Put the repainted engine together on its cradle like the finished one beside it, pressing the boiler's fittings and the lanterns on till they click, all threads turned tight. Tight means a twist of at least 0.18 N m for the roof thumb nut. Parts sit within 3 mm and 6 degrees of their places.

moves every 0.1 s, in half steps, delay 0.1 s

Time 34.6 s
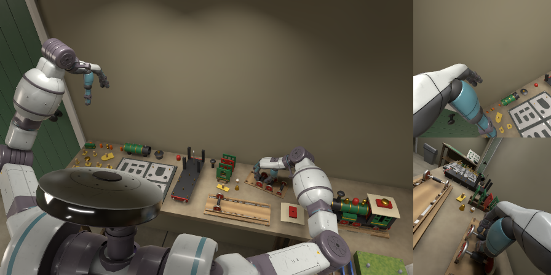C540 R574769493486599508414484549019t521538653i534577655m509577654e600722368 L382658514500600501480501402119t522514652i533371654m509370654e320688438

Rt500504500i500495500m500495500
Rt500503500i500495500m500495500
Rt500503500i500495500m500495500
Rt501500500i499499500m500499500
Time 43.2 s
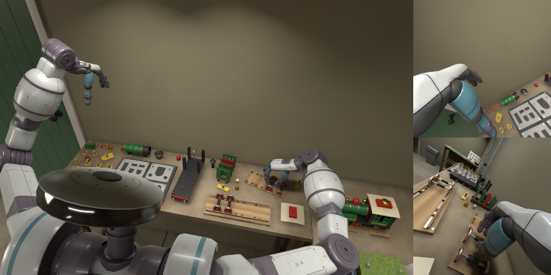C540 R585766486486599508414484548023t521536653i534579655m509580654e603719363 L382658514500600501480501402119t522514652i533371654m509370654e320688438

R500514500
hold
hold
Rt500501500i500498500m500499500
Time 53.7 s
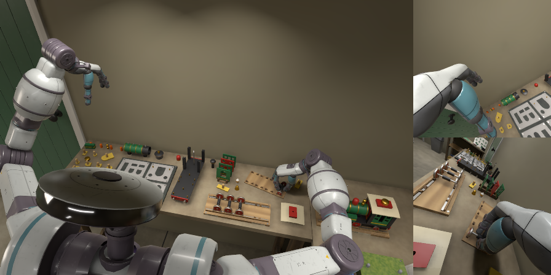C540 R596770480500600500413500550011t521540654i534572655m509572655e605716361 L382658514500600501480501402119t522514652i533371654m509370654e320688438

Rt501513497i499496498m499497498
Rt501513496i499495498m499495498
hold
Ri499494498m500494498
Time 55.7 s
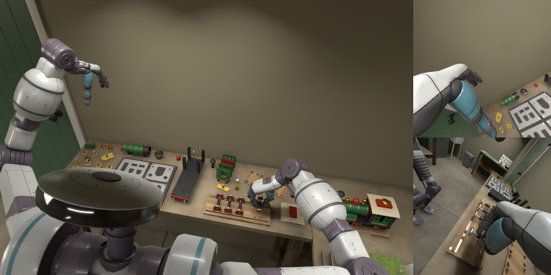C540 R562761446501600500402501522009t521542653i534572654m509572654e613708337 L382658514500600501480501402119t522514652i533371654m509370654e320688438

R497506499498498501500
Re501494504
hold
hold
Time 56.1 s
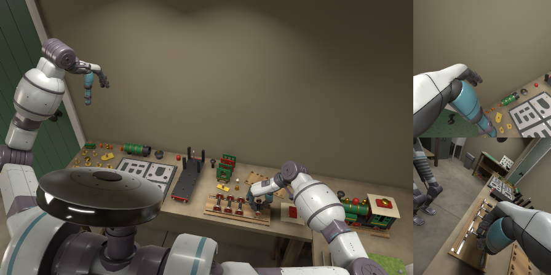C540 R561763446501600500402501521009t521542653i534572654m509572654e613707337 L382658514500600501480501402119t522514652i533371654m509370654e320688438

hold
hold
R500502500
R499506498503502501500
R499508498504504500500
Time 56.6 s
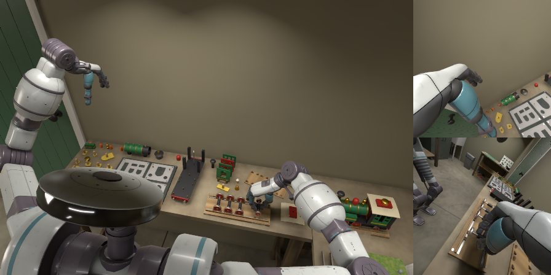C540 R561763446501600500402501521009t521542653i534572654m509572654e613707337 L382658514500600501480501402119t522514652i533371654m509370654e320688438

R499510498
R500510500
R500510500
R500510500
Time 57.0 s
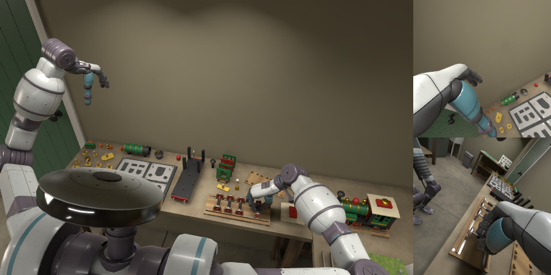C540 R561765446501600501403500522009t521542653i534572654m509572654e613707336 L382658514500600501480501402119t522514652i533371654m509370654e320688438

R500510500
R500510500
R502510499
R502510499
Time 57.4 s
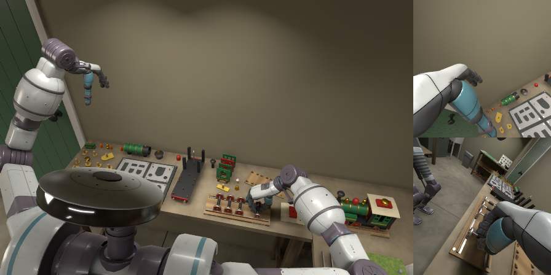C540 R561767446501600501403500522009t521542653i534572654m509572654e613708336 L382658514500600501480501402119t522514652i533371654m509370654e320688438

R500506500
hold
hold
Rt501509498i499496499m499496498
Rt500503499i500499499m500499499
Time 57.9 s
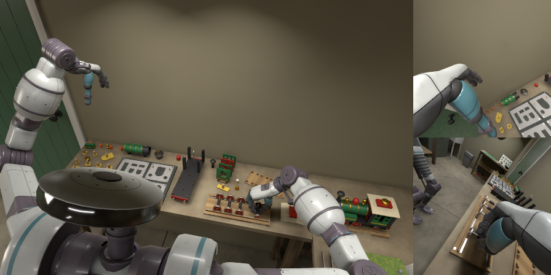C540 R561768446501600501403501522009t521542653i534572654m509572654e613708336 L382658514500600501480501402119t522514652i533371654m509370654e320688438

Rt500499500i500501500m500501500
hold
Ri500501500m500501500
Rt500499500i500501500m500501500
Rt500497500i500503500m500503500
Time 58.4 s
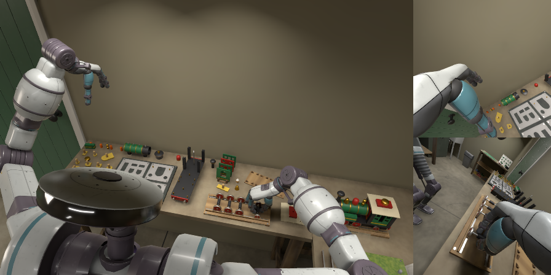C540 R561768446501600501403501522013t521540653i534573654m509574654e613708336 L382658514500600501480501402119t522514652i533371654m509370654e320688438

Rt500497500i500503500m500503500
Ri500503500m500503500
Rt501500500i500502500m500502500
R500498500
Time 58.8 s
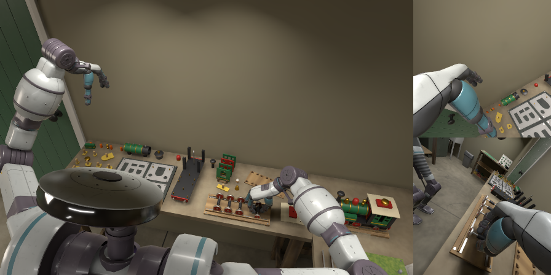C540 R561768446501600501403501522019t521538653i534577654m509577654e613708336 L382658514500600501480501402119t522514652i533371654m509370654e320688438

R500484500i500501500
R500468500t500498500i500502500m500502500
R494448500t500495500i500506500m500505500
R482438498t500491500i500509500m500509500
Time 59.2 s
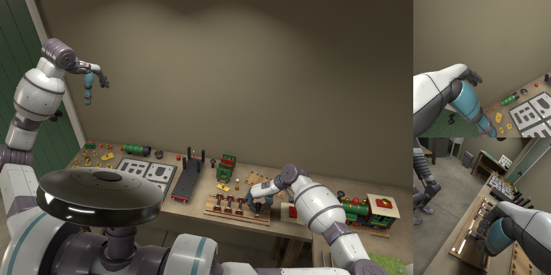C540 R561762446501600502403501522023t522536653i534580654m509580654e613707336 L382658514500600501480501402119t522514652i533371654m509370654e320688438

R453440494t500490500i500511500m500510500
R424454490t500489500i500511500m500511500
R404472489498502501500t500489500i500511500m500511500e497502520
R400486491t500488500i500511500m500511500
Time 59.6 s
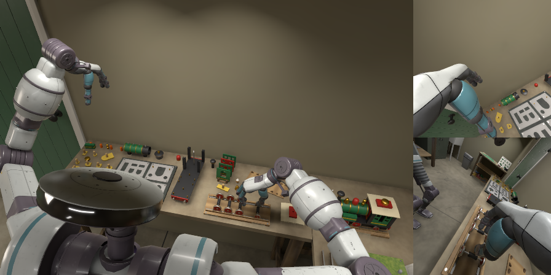C540 R547752444501600501403501523050t521523653i534594654m509593654e613706338 L382658514500600501480501402119t522514652i533371654m509370654e320688438

R398496491t500488500i500511500m500511500
R397500498t500489500i500511500m500511500
R400500512501502502500t500489500i500511500m500511500
R403500526t500489500i500510500m500511500
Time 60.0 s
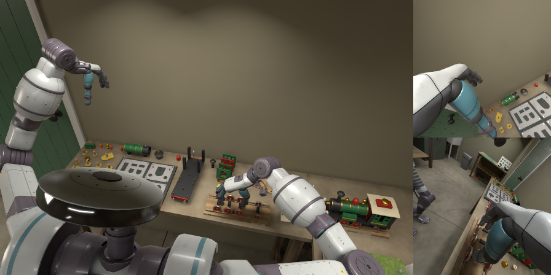C540 R526752444501600501403501524078t521509653i534608655m509607655e610711347 L382658514500600501480501402119t522514652i533371654m509370654e320688438

R409500543t500489500i500510500m500511500e467534583
R414500556500502500500t500491500i500508500m500508500e462532591
R421500568t500495500e454530594
R428502574e450528594
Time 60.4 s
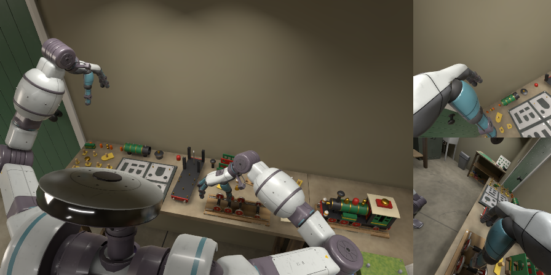C540 R509752455501600500403501525101t521497653i534619655m509618655e602718366 L382658514500600501480501402119t522514652i533371654m509370654e320688438

R436500580501502502500e448522590
R442502584e447518586
R447500586
R448502588
